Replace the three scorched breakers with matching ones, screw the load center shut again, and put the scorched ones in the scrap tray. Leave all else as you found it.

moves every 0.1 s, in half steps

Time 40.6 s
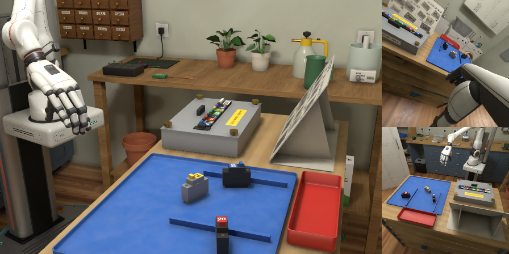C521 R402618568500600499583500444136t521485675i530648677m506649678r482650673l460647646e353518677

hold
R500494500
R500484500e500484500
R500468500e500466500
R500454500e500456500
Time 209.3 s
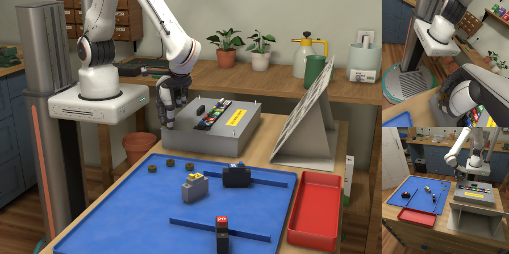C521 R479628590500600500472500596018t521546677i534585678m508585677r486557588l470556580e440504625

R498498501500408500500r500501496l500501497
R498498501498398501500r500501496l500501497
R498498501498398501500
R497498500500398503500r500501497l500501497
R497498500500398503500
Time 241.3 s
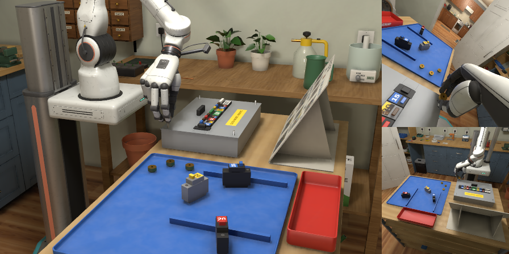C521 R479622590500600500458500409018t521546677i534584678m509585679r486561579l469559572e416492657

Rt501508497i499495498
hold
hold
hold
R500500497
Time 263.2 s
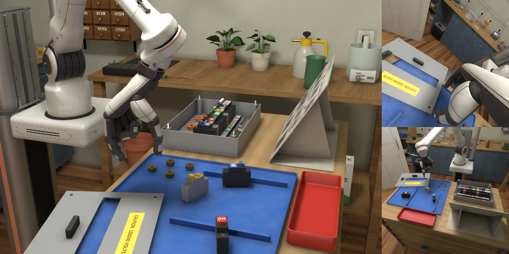C521 R466613500523597495404523516050t522518677i522615679m509562604r486557592l470555584e422503576

R574498579504504505500t500492500i500508500m500500502r500500501
R573500577503504503500i500502499
R573500577503504503500
R573500577504504505500
R571498579504504505500
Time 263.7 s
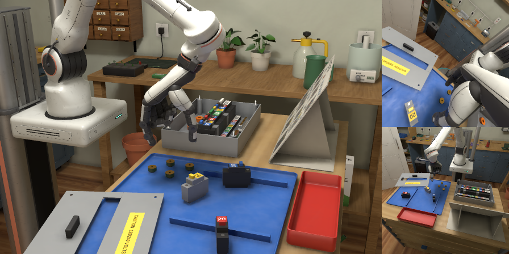C521 R486613521517598495404518521062t522510677i521623678m509562606r486557594l470555585e431505581

R567500582504504505500
R559498586503504503500
R558498590503504503500
R550498591503504503500
R546500592504504505500
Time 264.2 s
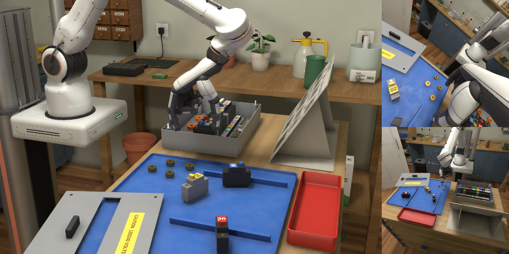C521 R502613545512599496404513525062t522510677i521623678m509562606r486557594l470555585e441508587

R540500597504504505500
R534500599504504505500
R528498602504504505500
R522498601504504505500
R519498604503504503500
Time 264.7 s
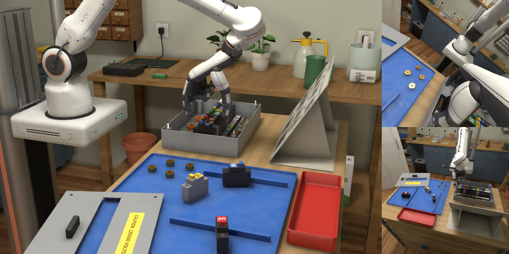C521 R511613575505600497405506529062t522510677i521623678m509562606r486557594l470555585e447511595

R517498604503504503500
R514498603505504503500
R514500601505504503500
R513508596504504505500
R512522589504504505500
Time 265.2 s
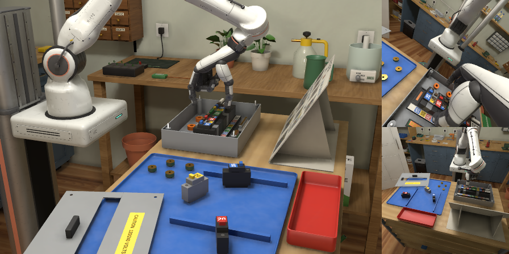C521 R515615603500600498406501533062t522510677i521623678m509562606r486557594l470555585e451513604

R508532566
R503536531
R498528507
R497514497504500499500
hold
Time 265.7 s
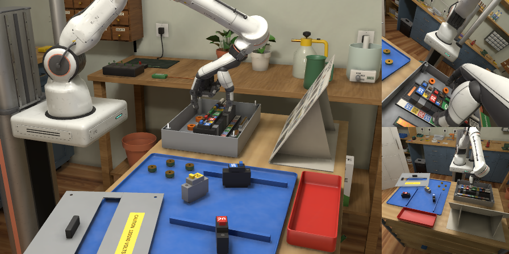C521 R516622610499600499406500534062t522510677i521623678m509562606r486557594l470555585e455516607

hold
hold
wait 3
R496500495
R495500494
hold
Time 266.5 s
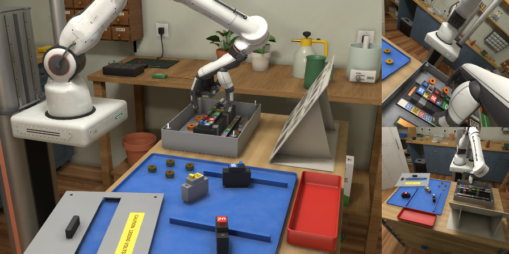C521 R516622609500600500406500534062t522510677i521623678m509562606r486557594l470555585e455516607

hold
R498516501
R498534504
R497544503
R496544501t500502500i500496500
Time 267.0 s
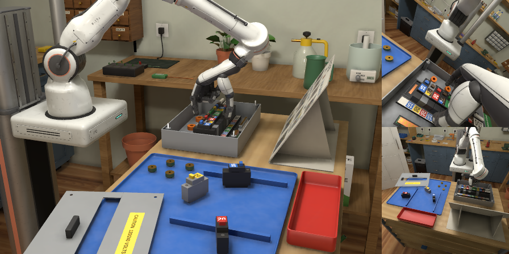C521 R516627610499600500406499534062t522510677i521623678m509562606r486557594l470555585e457518607

R496536501t500503500m500500499l500500499
R497524500t501514500i501485500m500500496r500500497l500500497
R497508500500502497500t500503500i500499500m500500499r500500501l501500500
R497500497t500510500i500490500m500500499r500500499l501500499
Rt499495500i499506500m500500502r500500502l501500502
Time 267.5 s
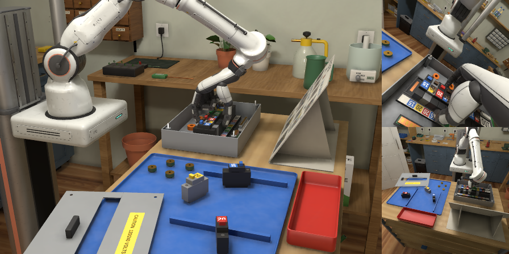C521 R516634610500600500406500535050t522518677i522615678m509562604r486557593l470555584e459520607

Rt499500500i499498500l500500501
Rt500504499i501494499
R497498500t501520498i502479498m500500497r500501497l500501497
Rt502531495i503468495m500500495r500500496l501500496
Rt502533494i503466494r500500496l501501496
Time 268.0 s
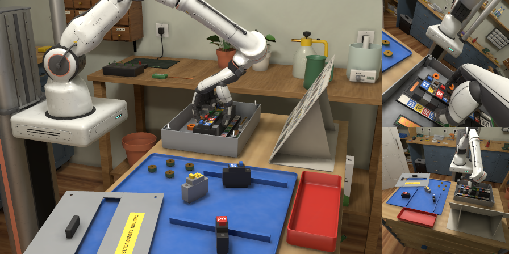C521 R516634610500600500406500535045t522521677i522612678m509562602r486557591l470556582e459520607

Rt502535493i503465493m500500495r500500496l501501496
Rm500500496r500500496
Ri504465493m500500496r500500496l501501497
Rm500500496r500501496l500501497
Rm500500496r500501496l500501497
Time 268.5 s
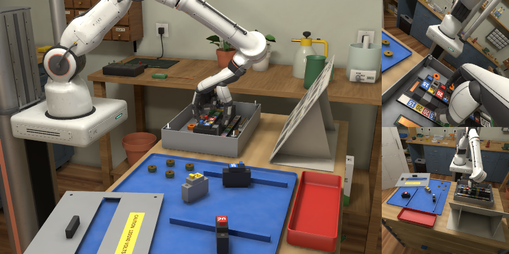C521 R516634610500600500406500534044t521521677i521612678m509562596r486557585l470557577e459520607

R499494498m500500496r499501496l500501497
R499490498m501500496r499501496l500501497
R499482498
R499474498m500502498r500502498l500501498
R496464498
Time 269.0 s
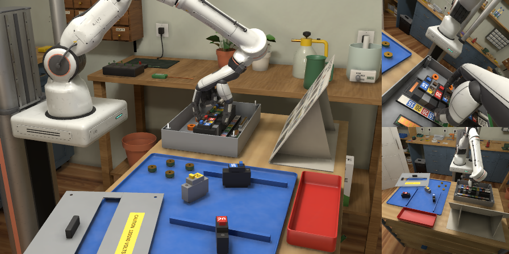C521 R516631610501600500406501535045t521521677i522612678m509563590r486559580l469559573e458519607

R496456498
R497442500m500500499r499502499
R497436500
R497438500
R497448500
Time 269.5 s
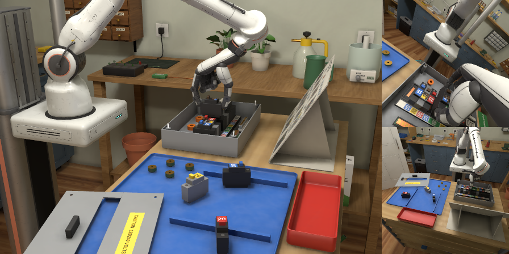C521 R516618610501600500406501535045t521521677i522612678m509564589r485561579l469560572e452514607

R499468498
hold
R497500500
hold
hold
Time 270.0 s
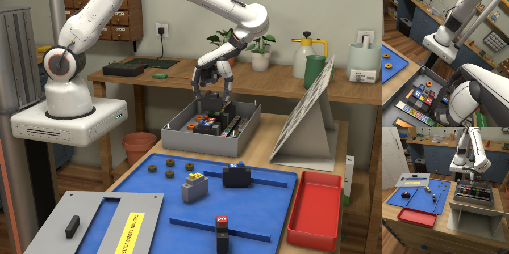C521 R516613610500600500406500535045t521521677i522612678m509564589r485561579l469560572e452513607

hold
R495498481500492500500
R493498461500480500500
R493498436500468500500
R492498413500456500500
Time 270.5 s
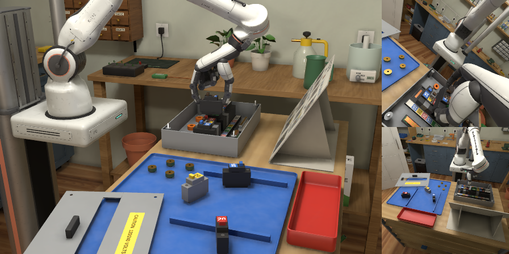C521 R515613600501600500401501517045t521521677i522612678m509564589r485561579l469560572e452513606

R489498400498450501500
R489498394498446501500
R491496393497444500500
R492496391497442500500
R498498389496440501500
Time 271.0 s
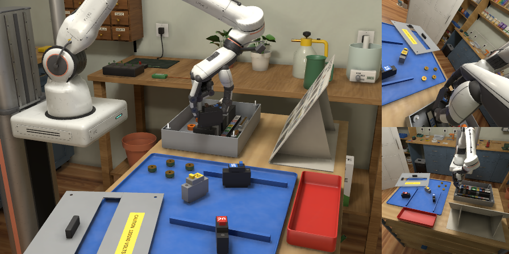C521 R514613571501600501406501465045t521521677i522612678m509564589r485561579l469560572e448510602

R507498390496440501500
R515496393497440500500
R523496397497436500500
R536496399496436498500
R544498403496436498500
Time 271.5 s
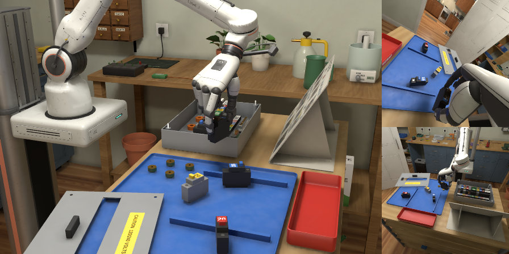C521 R521613543499600501441501419045t521521677i522612678m509564589r485561579l469560572e444508597

R553496408497436497500
R563496413497436497500
R569496421497438497500
R576496426496438495500
R583496430498440494500
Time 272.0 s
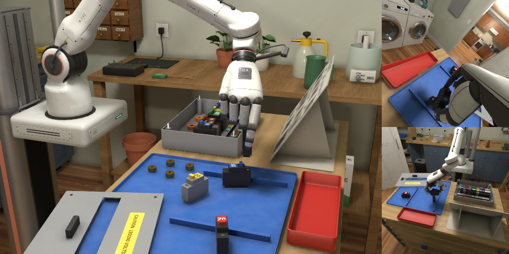C521 R539613521498600501496501400045t521522677i522612678m509564589r485561579l469560572e446511590

R587496435498442494500
R588496439498444494500
R589494441498444494500
R589494441498444494500
R585496442499448493500
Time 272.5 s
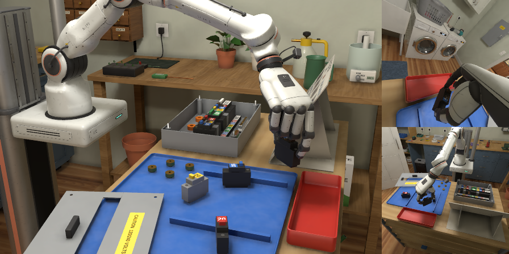C521 R563613506497600500547502412045t521521677i522612678m509564589r485561579l469560572e454522579

R577496446499452493500
R569496452499456493500
R553498463499468493500
R533502477500482494500t503534493
R514502488499490496500
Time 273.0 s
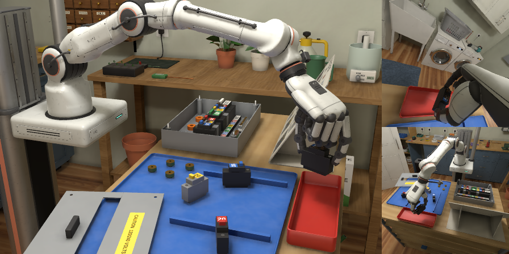C521 R577614496498600500571502430045t522521677i522612678m509564589r485561579l469560572e462541569

R505498496
R500496500499500496500
R500496500
hold
hold
hold
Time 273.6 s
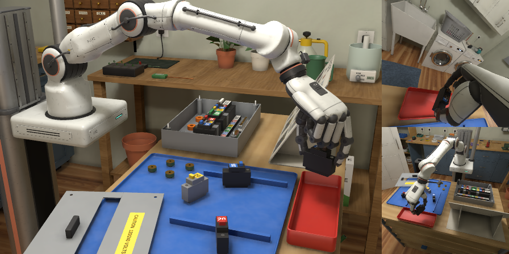C521 R578614496500600500572500430045t522521677i522612678m509564589r485561579l469560572e462541568

hold
hold
R498496504
hold
R498496504
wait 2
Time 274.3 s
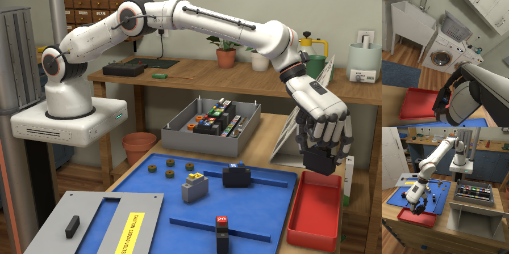C521 R578614496500600500572500430045t522521677i522612678m509564589r485561579l469560572e462540569

R505514506500498500500
R510536512500496500500
R510558512
R505566506
R500568503
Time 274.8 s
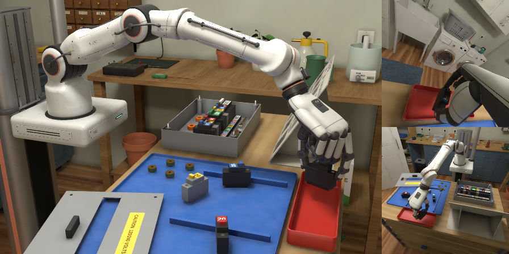C521 R580627498499600500573500432045t522522677i522612678m509564589r485561579l469560572e464545568

R498560501
R497542500
R497524500
R496510501
hold
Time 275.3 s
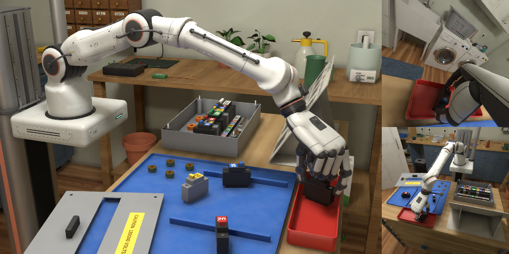C521 R580636498500600500573500431045t522521677i522612678m509564589r485561579l469560572e465548568

hold
hold
R498498501500498500500
Rt502517498i501482498
R497498500502500499500t499500500i500499500
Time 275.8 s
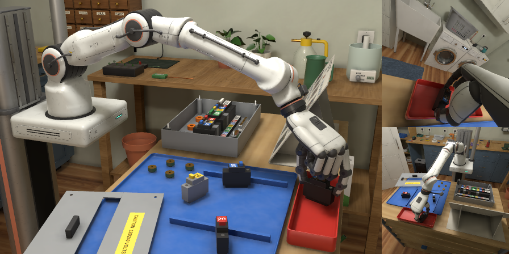C521 R580636498500600500573500432046t522521677i521612678m509564589r485561579l469560572e465548568

Rt500499500i500501500
Rt499499500i500502500
R498496501t499498500i500502500
R498490501t499497500i500503500
R498478501t499490500i500510500m500499506r500498505l501498504
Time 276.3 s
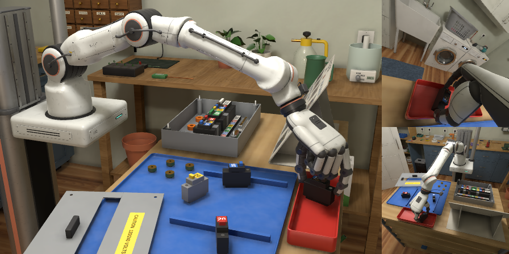C521 R580635498500600500573500432051t522518677i521615678m509564589r485561579l469560572e465548568

R498462501t499490500i500510500m500499508l500498504
R498448501t500494500i500505500m500499508r500497510l501497508
R498438501t500499500i500499500m500500509r500499506l500499505
R498446501t500502500m500500508r500500505l500500504
R496474501m500500507r500500503l501500502
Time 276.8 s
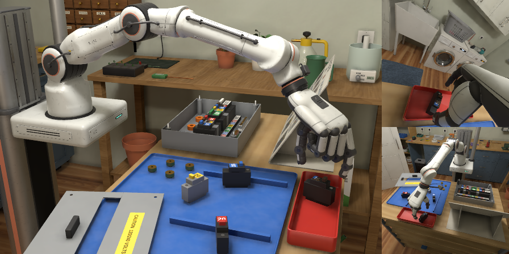C521 R580623498501600500573500432060t521511677i521622678m509562602r486558589l469557580e463544568

Rr500499504l501500502
Rr500500503l501500502
Rr500499502l500500502
R494488502500498500500t500497500i500503500
R488474505500496500500l501499501
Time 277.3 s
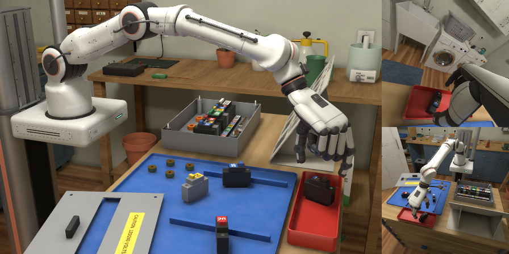C521 R580622498500600500574500432060t521511677i521622678m509562605r486557593l469556583e463543568

R472468513500490500500l501499501
R448482523500480500500
R432492531500474500500
R419496534500468500500
R412498538503464500500
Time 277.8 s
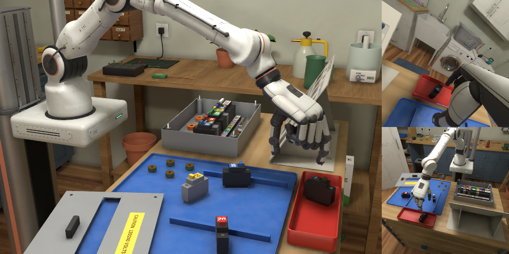C521 R564617505501600499587499451063t521509677i521624678m509562605r486557594l470555584e451524572

R410500539503464500500
R412500538503464500500
R414498538504466502500
R413500536504464502500
R413500536504464502500
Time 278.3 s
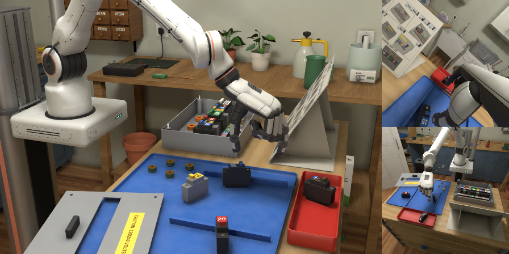C521 R541618515501600498598498482063t521509677i521624678m509562605r486557594l470555584e435510576

R416500537504466502500
R438506529504474502500
R463516518504484502500
R484516509
hold
